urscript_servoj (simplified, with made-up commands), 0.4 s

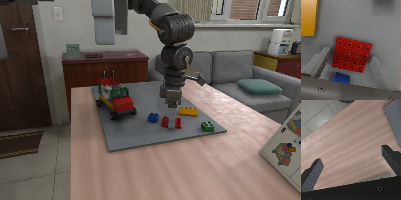R joints 147 2 -135 110 -33 42 -164, 457 -74 1162, 0 0 -100, 0 100 0, 110. L joints 94 26 -123 82 -60 8 -40, 579 263 857, 0 0 -100, -12 -99 0, 76. Torso joints 762. Base. Camera 510 -375 1184, -1 92 -38, 100 2 2
right: servoj([2.5672, 0.0341, -2.3613, 1.9164, -0.5693, 0.7282, -2.8617])
right: rq_move(0)
left: servoj([1.6375, 0.4506, -2.1382, 1.4280, -1.0431, 0.1333, -0.6954])
left: rq_move(80)
set_torso([0.762])
set_base([0.000, 0.000, 0.0000])

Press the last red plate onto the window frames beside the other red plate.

right: servoj([2.5664, 0.0335, -2.3617, 1.9152, -0.5693, 0.7285, -2.8622])
left: servoj([1.6237, 0.4482, -2.1396, 1.4176, -1.0354, 0.1283, -0.6975])
left: rq_move(144)
set_base([0.000, 0.000, 0.0002])
